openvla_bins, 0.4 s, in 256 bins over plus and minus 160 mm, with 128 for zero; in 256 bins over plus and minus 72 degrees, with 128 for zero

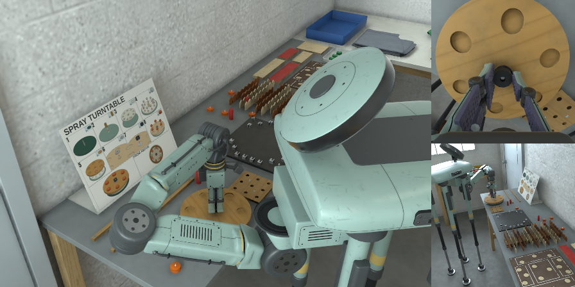R -1 182 1368, 2 83 56, -12 -56 82, 27. Base. Camera 992, -1 -83 -56

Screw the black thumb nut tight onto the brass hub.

128 128 128 130 195 174 1 128 128 128
